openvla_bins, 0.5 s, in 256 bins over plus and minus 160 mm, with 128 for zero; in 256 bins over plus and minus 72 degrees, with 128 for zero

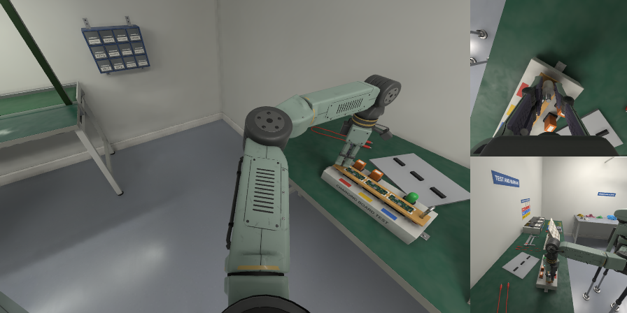R 386 8 663, 0 75 66, 47 -58 66, 21. Base. Head 23 41. Camera 534, 0 -75 -66

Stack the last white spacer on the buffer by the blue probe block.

128 119 120 128 128 128 58 128 128 128 128 128
